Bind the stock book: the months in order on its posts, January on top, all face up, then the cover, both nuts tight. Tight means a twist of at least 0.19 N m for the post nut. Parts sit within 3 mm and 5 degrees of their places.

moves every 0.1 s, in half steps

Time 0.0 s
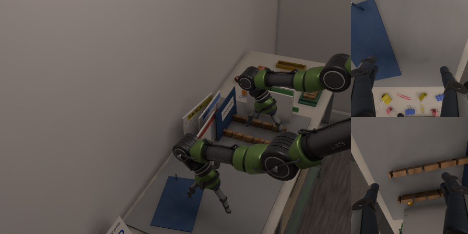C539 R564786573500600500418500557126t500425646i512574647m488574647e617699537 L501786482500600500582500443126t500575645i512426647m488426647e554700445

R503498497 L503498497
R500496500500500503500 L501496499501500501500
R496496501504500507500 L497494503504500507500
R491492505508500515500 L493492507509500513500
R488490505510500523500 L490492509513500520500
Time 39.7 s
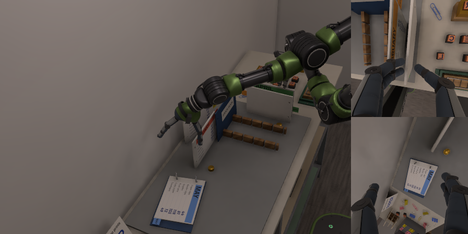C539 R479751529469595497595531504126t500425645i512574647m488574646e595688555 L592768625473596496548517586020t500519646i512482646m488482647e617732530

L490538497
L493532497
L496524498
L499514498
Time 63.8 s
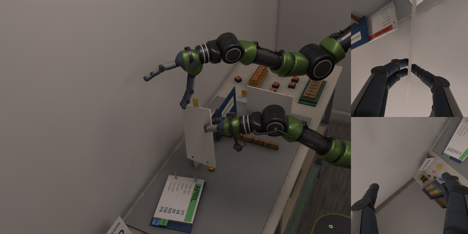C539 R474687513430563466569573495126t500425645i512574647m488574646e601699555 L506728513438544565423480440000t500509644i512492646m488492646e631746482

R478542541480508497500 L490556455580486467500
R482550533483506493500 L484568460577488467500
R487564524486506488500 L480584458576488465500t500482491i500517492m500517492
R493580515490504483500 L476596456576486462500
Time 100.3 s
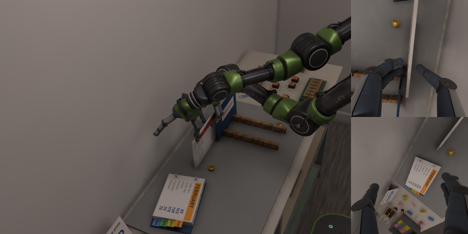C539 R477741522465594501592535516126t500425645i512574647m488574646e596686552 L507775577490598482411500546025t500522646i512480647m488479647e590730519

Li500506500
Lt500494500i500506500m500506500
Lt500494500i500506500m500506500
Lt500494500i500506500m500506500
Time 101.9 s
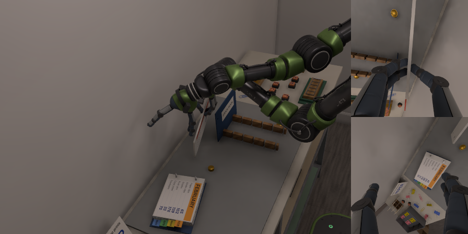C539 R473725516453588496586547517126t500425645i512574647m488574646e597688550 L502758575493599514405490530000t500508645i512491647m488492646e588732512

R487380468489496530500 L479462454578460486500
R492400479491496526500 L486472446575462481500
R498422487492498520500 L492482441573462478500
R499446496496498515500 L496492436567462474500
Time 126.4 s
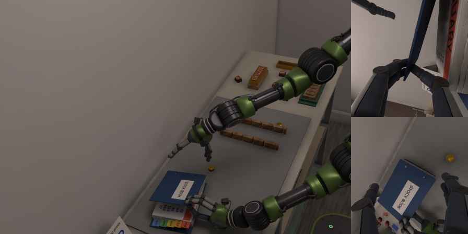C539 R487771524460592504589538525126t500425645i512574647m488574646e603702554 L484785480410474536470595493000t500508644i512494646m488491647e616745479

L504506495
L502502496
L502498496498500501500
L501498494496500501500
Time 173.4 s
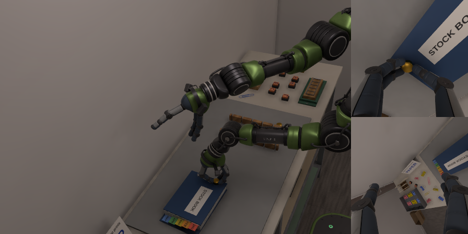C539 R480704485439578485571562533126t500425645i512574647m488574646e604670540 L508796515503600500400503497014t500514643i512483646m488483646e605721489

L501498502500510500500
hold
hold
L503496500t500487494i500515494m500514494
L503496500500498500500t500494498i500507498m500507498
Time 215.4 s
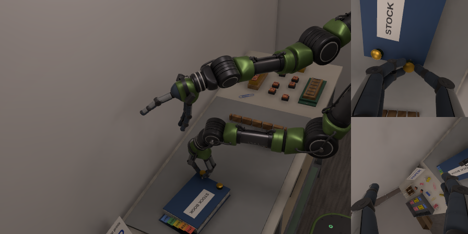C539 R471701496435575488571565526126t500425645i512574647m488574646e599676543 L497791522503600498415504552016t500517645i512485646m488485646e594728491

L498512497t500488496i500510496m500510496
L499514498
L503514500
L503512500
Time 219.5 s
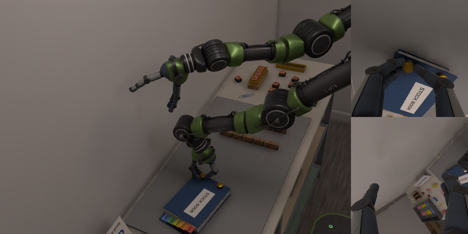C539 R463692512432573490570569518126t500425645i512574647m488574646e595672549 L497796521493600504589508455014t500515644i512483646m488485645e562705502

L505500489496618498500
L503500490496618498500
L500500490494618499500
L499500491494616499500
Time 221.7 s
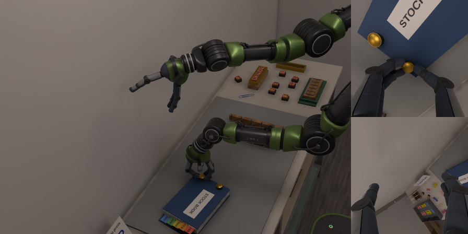C539 R463692511432572490570569518126t500425645i512574647m488574646e595672549 L495796521504600500400504503014t500515644i512483646m488485645e592727494

hold
hold
L503498500
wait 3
L501500502500498500500t500488496i500514494m500511496
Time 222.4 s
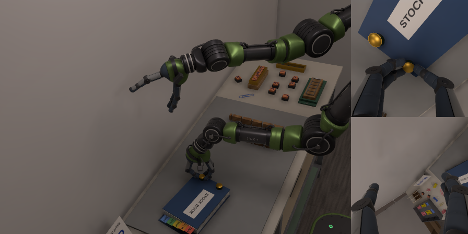C539 R463692511432573490570569518126t500425645i512574647m488574646e595672549 L495796521504600500400504503014t500516644i512484646m488486645e592727494

L500500503501494502500t500497499i500504499m500503499
L497498502500478503500t500501500i500499500m500499500
L494494499500456503500t500502500i500498500m500498500
L495492496500420500500t500503500i500497500m500498500
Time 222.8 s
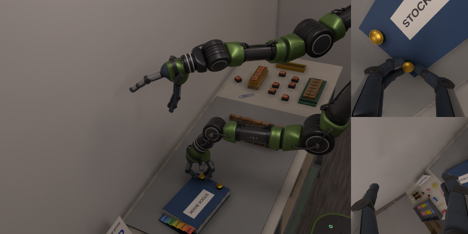C539 R464692511432572490570569518126t500425645i512574647m488574646e595672549 L495795521504600500400504492019t500517645i512481646m488482646e592727495

L494490492500388500500t500505500i500497500m500497500
L499490491500368500500t500505501i500496500m500496500
L501492492498360501500t500505501i500496500m500496500
L507494493500358500500i500497500m500496500
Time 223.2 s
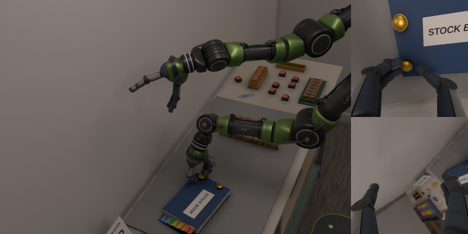C539 R463692512432573490570569518126t500425645i512574647m488574646e595672549 L494795520503600504431505428028t500522645i512476647m488478646e585723499

L510494493500356500500m500498500
L513496493502356499500i500501500
L514496495504358499500m500501500
L516496498504360499500
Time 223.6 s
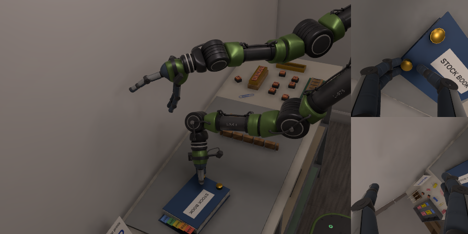C539 R463692511432573490570569518126t500425645i512574647m488574646e595672549 L496795519498600507510507401031t500524646i512476647m488476646e573715503

L516496501506360501500
L515496504504358502500
L515496507504358502500
L511496509503360500500
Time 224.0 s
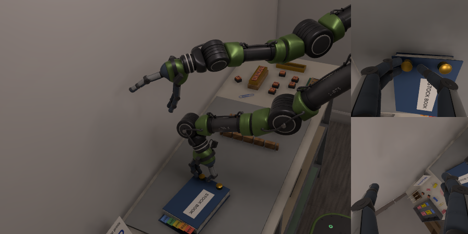C539 R463692511432573490570569518126t500425645i512574647m488574646e595672549 L497795520491599506581511443030t500524646i512476646m488477646e567710502

L508496511502360499500
L504496512500360497500
L502496513501358494500
L498496511503358493500
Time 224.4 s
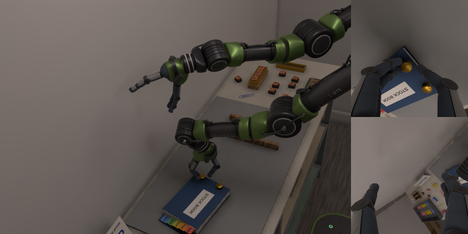C539 R463692511432573490570569518126t500425645i512574647m488574646e595672549 L498794522490600497597510524031t500524646i512476646m488477646e566710498

L496496508504358495500
L495498506507360495500
L495498503508360497500
L494498502506360498500
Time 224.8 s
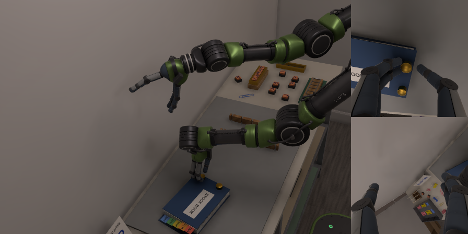C539 R463692511432573490570569518126t500425645i512574647m488574646e595672549 L496794523497600495545506589031t500524646i512476646m488476647e572716493

L496498501504358499500
L496498501503358500500
L496498498501360502500
L498500497500364503500
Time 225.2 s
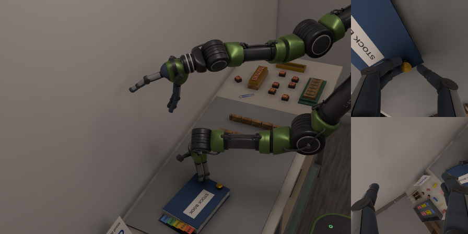C539 R463692511432573490570569518126t500425645i512574647m488574646e595672549 L495794523503600496462505592031t500524646i512476646m488476647e584724491

L498502497500372503500
L500504497501406504500
L502506499
L504504499500482503500
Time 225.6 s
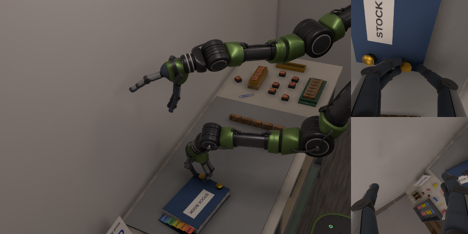C539 R463692512432573490570569518126t500425645i512574647m488574646e595672549 L494795522503600499416503554031t500524646i512476646m488476647e591727492

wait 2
Lt500501500
hold
Lt500498500i500502500m500502500
Lt500495500i500510500m500510500
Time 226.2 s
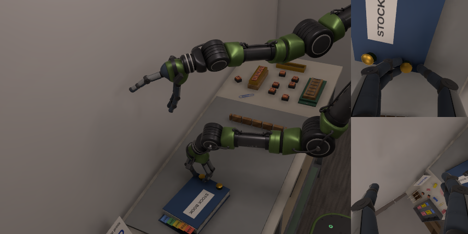C539 R463692511432573490570569518126t500425645i512574647m488574646e595672549 L494796522503600498415503553030t500524645i512477646m488477647e591727492

Li500506500m500505500
Lt500495500i500500499m500499500
L503498500t500495500i500498499m500498499
Lt500499499i500502499m500503499
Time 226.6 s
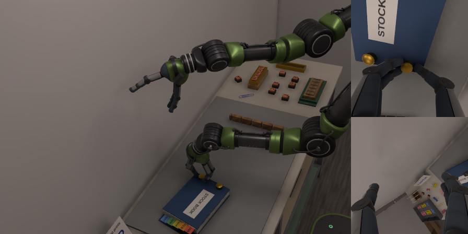C539 R463692511432573490570569518126t500425645i512574647m488574646e595672549 L495796522503600498415503553022t500517645i512479646m488478647e591727492

Lt500494497i500508498m500509498
Lt500488494i500514496m500515496
Lt500481491i500519494m500519494
Li500517494m500517494
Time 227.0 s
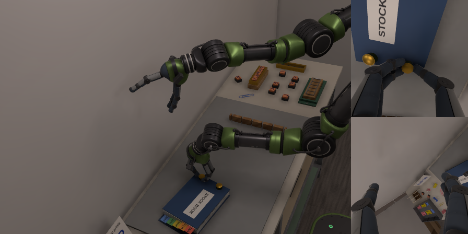C539 R463692511432572490570569518126t500425645i512574647m488574646e595672549 L495796522503600498415504553014t500514643i512483646m488483646e592727492

hold
hold
hold
L500494503500506500500
L500494503500516500500
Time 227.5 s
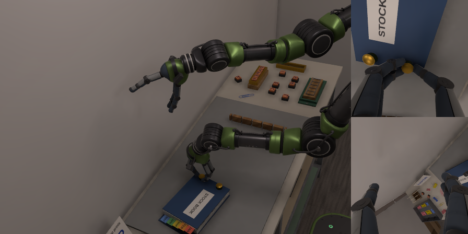C539 R463692511432573490570569518126t500425645i512574647m488574646e595672549 L495796522503600498415504553014t500514643i512483646m488483646e591727492

L501494504500530500500
L503494505500544500500
L503494505501562502500
L505494507501578502500
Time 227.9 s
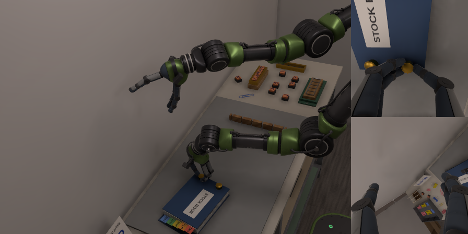C539 R463692511432573490570569518126t500425645i512574647m488574646e595672549 L495796522503600497431504572014t500514643i512483646m488483646e589726491

L507494507500594500500
L509494506500608500500
L511494505500616500500
L511494505500618500500
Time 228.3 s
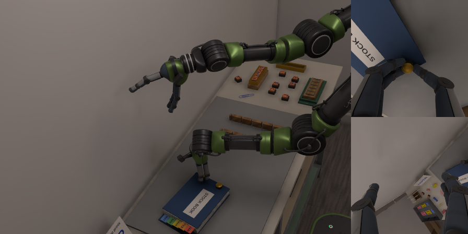C539 R463692511432573490570569518126t500425645i512574647m488574646e595672549 L496796523500600495485505599014t500514643i512483646m488483646e582723491

L512494503499618498500
L514494502497620500500
L514494500496620501500
L513494498495620503500
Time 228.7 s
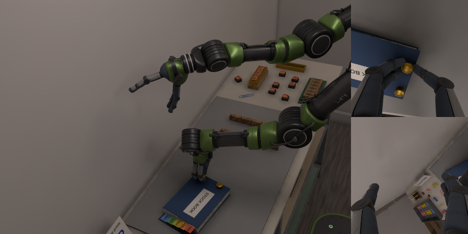C539 R463692511432573490570569518126t500425645i512574647m488574646e595672549 L497796523496600495554506584014t500514643i512483646m488483646e572716494

L514494495495618503500
L513494493498618504500
L511494492498620504500
L509494489498620504500
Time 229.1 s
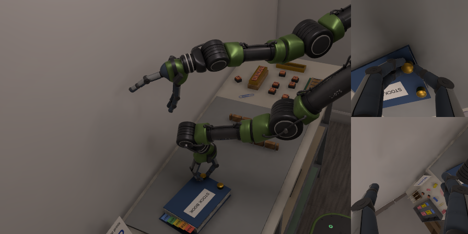C539 R463692512432573490570569518126t500425645i512574647m488574646e596672549 L498796522491600498596509527014t500514643i512483646m488483646e567711498

L506494488498620501500
L503494488498618501500
L499494488499618498500
L497494490499618498500
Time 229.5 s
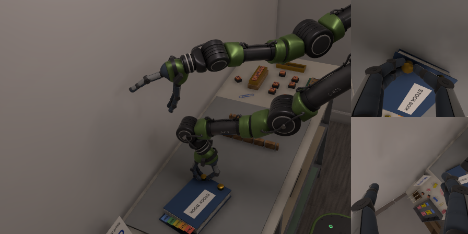C539 R463692512432573490570569518126t500425645i512574647m488574646e595672549 L499796520490599504593510465014t500514643i512483646m488483646e567710501

L494494492496620498500
L494494495496620498500
L493494497494620499500
L493494497494620499500
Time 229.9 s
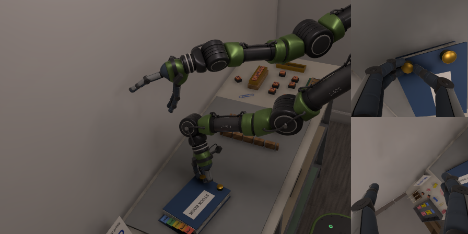C539 R463692511432573490570569518126t500425645i512574647m488574646e595672549 L497796519497600508538508408014t500514643i512483646m488483646e570712503

L493492500493620500500t500485494i500517494
L494492502493618500500
L495494503494618502500
L496494505497618502500
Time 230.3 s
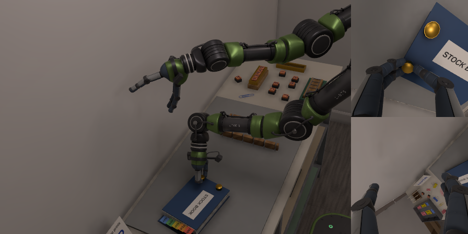C539 R463692511432573490570569518126t500425645i512574647m488574646e595672549 L495796519502600504467505406014t500515644i512484646m488484646e578719502

L499494506500620503500
L497494507500620503500
L499494508500620503500t500483492i500515493
L500494510500618503500
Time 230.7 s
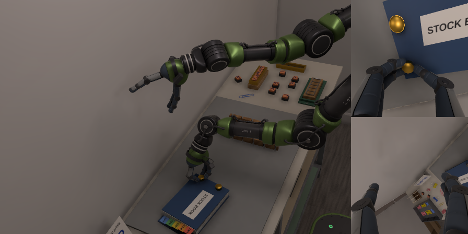C539 R463692511432573490570569519126t500425645i512574647m488574646e595672549 L494796520504600502413504451014t500515644i512484646m488484646e588725497

L503494508500600503500
L503494505501576502500
L502494503501546502500
hold
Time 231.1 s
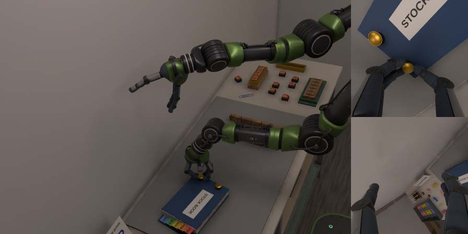C539 R463692511432573490570569518126t500425645i512574647m488574646e595672549 L494796521504600500400504500014t500515644i512484646m488484646e592727494

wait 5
L504492502
L504490502
hold
hold
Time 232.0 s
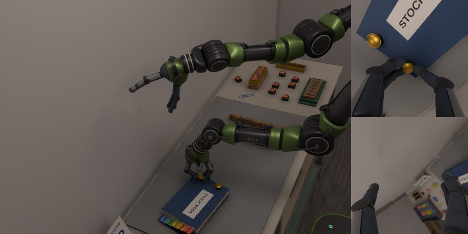C539 R463692511432573490570569518126t500425645i512574647m488574646e595672549 L494796521504600500400504503014t500515644i512484646m488484646e592727494

hold
Lt500485493i500514494m500513495
L503492500500494500500t500493497i500506498m500506498
L500488500500478500500t500501500i500499500m500499500
L499486498500456500500t500502500i500498500m500498500
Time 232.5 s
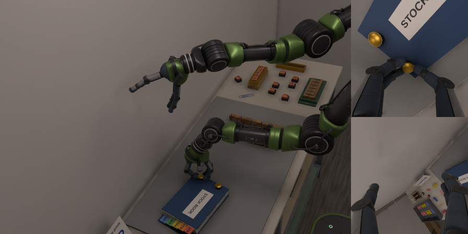C539 R463692511432573490570569518126t500425645i512574647m488574646e595672549 L494795521504600500400504495017t500516644i512483646m488483646e592727494

L499484496500420500500t500503500i500497500m500497500
L500488493499388498500t500504500i500497500m500497500
L501494492499368498500t500505501i500496500m500496500
L503498493497360500500t500505501i500496500m500496500
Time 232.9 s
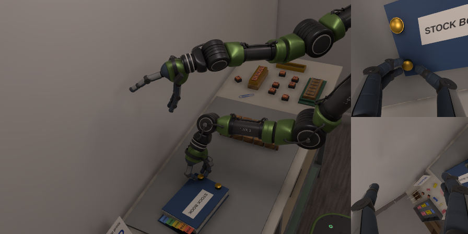C539 R463692511432572490570569518126t500425645i512574647m488574646e595672549 L494794520504600503424505435025t500521644i512479646m488479646e586724498

L507498493500358500500t500504501
L510498493500358500500
L514496495504360499500
L515496497504360499500t500501500i500499500
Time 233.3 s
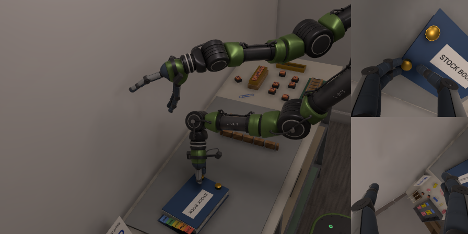C539 R463692511432573490570569518126t500425645i512574647m488574646e595672549 L495794519499600507499507400030t500524645i512477646m488477646e576717503

L516496498506360501500
L516496501506358501500
L515498504504358502500
L515496507504360502500
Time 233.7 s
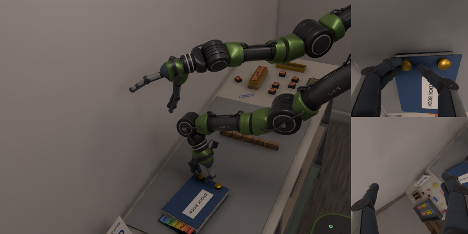C539 R463692511432573490570569518126t500425645i512574647m488574646e595672549 L497794520492599506575510435031t500524645i512476646m488477646e568710502

L511498509503360500500
L508496511502360499500
L504496512500358497500
L502496513501358494500
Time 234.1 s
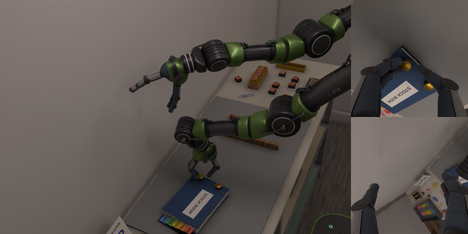C539 R463692511432573490570569518126t500425645i512574647m488574646e595672549 L497794522490599498599510514031t500524645i512476646m488477646e566710499

L498496511503358493500
L494496509505360494500
L495496506507360495500
L495496503506360498500
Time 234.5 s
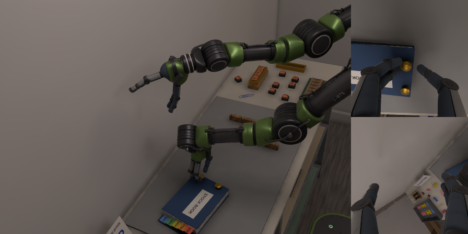C539 R463692511432573490570569518126t500425645i512574647m488574646e595672549 L496794523496600495563507577031t500524645i512476646m488477646e569714495

L496498501506360498500
L496498501504358499500
L494498499503358500500
L496498498501360502500
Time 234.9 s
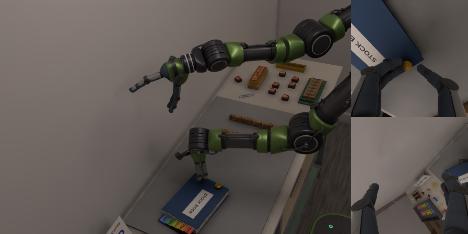C539 R463692511432573490570569518126t500425645i512574647m488574646e595672549 L494794523502600496472505596031t500524645i512476646m488477646e581722491

L498500497500364503500
L499504496500372503500
L500504497501406504500
L502504499
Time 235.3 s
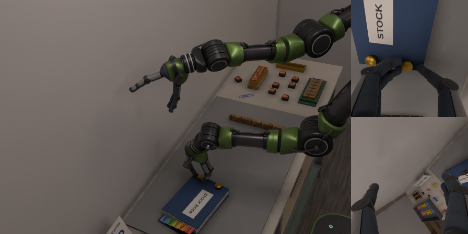C539 R463692511432573490570569518126t500425645i512574647m488574646e595672549 L494795522503600498417504556031t500524645i512476646m488477646e590726492

L504502499501482502500
hold
hold
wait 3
L504500502
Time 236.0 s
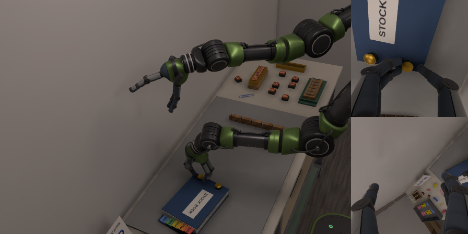C539 R463692511432573490570569518126t500425645i512574647m488574646e595672549 L494795522503600499415503552031t500524645i512476646m488477646e591727492

hold
hold
L503498500
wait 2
L501498502t500494500i500506500m500505500
L500500503t500491500i500510500
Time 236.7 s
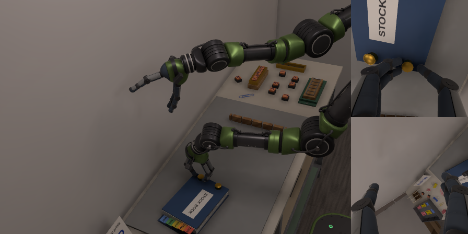C539 R463692511432573490570569518126t500425645i512574647m488574646e595672549 L494795522503600498415504552029t500523645i512477646m488477646e591727492

Lt500496500i500504500
L501498502498502501500t500496500i500499500m500505500
L501498502498508501500t500499500i500503499m500502500
L500498503500518500500t500492497i500509497m500507497
